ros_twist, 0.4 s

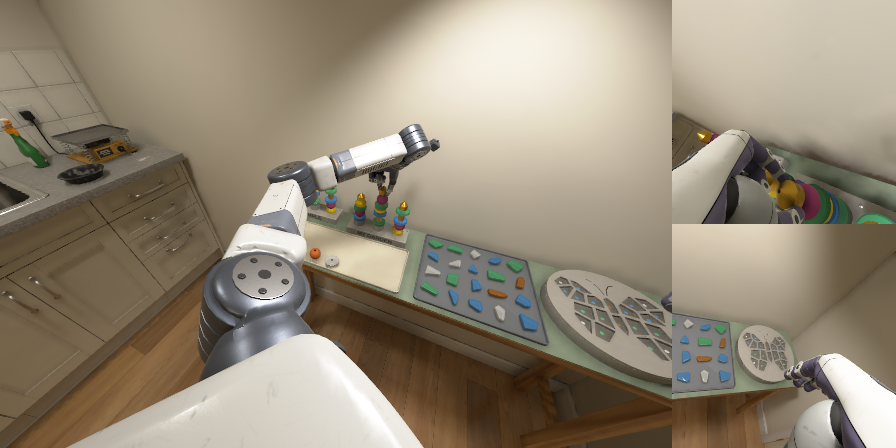R 477 31 424, 0 0 -100, 100 0 0, 96, tips 15 -12 123, 21 106 124, 4 106 125, -13 107 122, -28 104 102. L 542 596 205, 0 0 -100, -2 -100 0, 13, tips 16 -26 124, 15 -64 126, 7 -45 69, -10 -42 61, -22 -40 55. Base. Head 63 40. Camera 89 76 608, 35 68 -64, 89 -46 0

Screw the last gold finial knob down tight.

right_twist: {linear: {x: 0.000, y: 0.000, z: 0.000}, angular: {x: 0.00, y: 0.00, z: 0.00}}
right_gripper: {position: 0.096}
right_thumb: {thumb_x: 0.000, thumb_y: 0.000, thumb_z: 0.000}
right_index: {index_x: 0.000, index_y: 0.000, index_z: 0.000}
right_middle: {middle_x: 0.000, middle_y: 0.000, middle_z: 0.000}
right_ring: {ring_x: 0.000, ring_y: 0.000, ring_z: 0.000}
right_little: {little_x: 0.000, little_y: 0.000, little_z: 0.000}
left_twist: {linear: {x: 0.000, y: 0.000, z: 0.000}, angular: {x: 0.00, y: 0.00, z: 0.00}}
left_gripper: {position: 0.000}
left_thumb: {thumb_x: -0.011, thumb_y: -0.011, thumb_z: 0.001}
left_index: {index_x: 0.010, index_y: 0.006, index_z: 0.000}
left_middle: {middle_x: 0.000, middle_y: 0.000, middle_z: 0.000}
left_ring: {ring_x: 0.000, ring_y: 0.000, ring_z: 0.000}
left_little: {little_x: 0.000, little_y: 0.000, little_z: 0.000}
cmd_vel: {linear: {x: 0.000, y: 0.000}, angular: {z: 0.000}}
head: {pan: 0.00, tilt: 0.00}
